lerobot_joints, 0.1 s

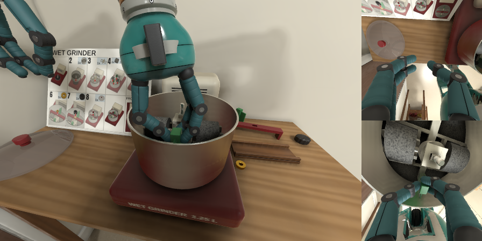R joints 96 30 -75 103 -86 95 -3, 353 1 155, -13 -14 -98, 11 -99 13, 3, tips 0 -10 144, 12 6 145, -12 14 146. L joints 89 75 -63 112 -82 93 -44, 438 243 244, 1 0 -100, -21 -98 0, 22, tips 0 20 146, 12 -19 147, -12 -19 146. Torso joints 466. Base. Head -2 32. Camera 197 -4 276, 85 -4 -53, -4 -100 0
{"right_j1.pos": 96.0, "right_j2.pos": 29.8, "right_j3.pos": -75.2, "right_j4.pos": 102.5, "right_j5.pos": -85.7, "right_j6.pos": 95.3, "right_j7.pos": -3.3, "right_grip.pos": 3, "right_thumb_x.pos": 0.0, "right_thumb_y.pos": -10.2, "right_thumb_z.pos": 143.9, "right_index_x.pos": 11.5, "right_index_y.pos": 6.3, "right_index_z.pos": 144.5, "right_middle_x.pos": -11.5, "right_middle_y.pos": 14.4, "right_middle_z.pos": 146.1, "left_j1.pos": 89.4, "left_j2.pos": 74.7, "left_j3.pos": -63.4, "left_j4.pos": 112.0, "left_j5.pos": -81.8, "left_j6.pos": 92.9, "left_j7.pos": -43.9, "left_grip.pos": 17, "left_thumb_x.pos": 0.0, "left_thumb_y.pos": 20.0, "left_thumb_z.pos": 145.9, "left_index_x.pos": 11.5, "left_index_y.pos": -18.9, "left_index_z.pos": 146.6, "left_middle_x.pos": -11.5, "left_middle_y.pos": -18.8, "left_middle_z.pos": 146.5, "t1.pos": 465.6, "forward.pos": 0.0, "left.pos": 0.0, "turn_left.pos": 0.0, "pan.pos": -2.4, "tilt.pos": 32.0}

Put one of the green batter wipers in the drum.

{"right_j1.pos": 96.0, "right_j2.pos": 29.8, "right_j3.pos": -75.2, "right_j4.pos": 102.5, "right_j5.pos": -85.6, "right_j6.pos": 95.3, "right_j7.pos": -3.3, "right_grip.pos": 3, "right_thumb_x.pos": 0.0, "right_thumb_y.pos": -11.2, "right_thumb_z.pos": 143.9, "right_index_x.pos": 11.5, "right_index_y.pos": 8.3, "right_index_z.pos": 144.5, "right_middle_x.pos": -11.5, "right_middle_y.pos": 15.4, "right_middle_z.pos": 146.1, "left_j1.pos": 89.4, "left_j2.pos": 74.7, "left_j3.pos": -63.4, "left_j4.pos": 112.0, "left_j5.pos": -81.8, "left_j6.pos": 92.9, "left_j7.pos": -43.9, "left_grip.pos": 17, "left_thumb_x.pos": 0.0, "left_thumb_y.pos": 20.8, "left_thumb_z.pos": 145.5, "left_index_x.pos": 11.5, "left_index_y.pos": -18.7, "left_index_z.pos": 146.9, "left_middle_x.pos": -11.5, "left_middle_y.pos": -18.6, "left_middle_z.pos": 146.8, "t1.pos": 465.6, "forward.pos": -0.1, "left.pos": 0.1, "turn_left.pos": 0.0, "pan.pos": -2.5, "tilt.pos": 32.0}
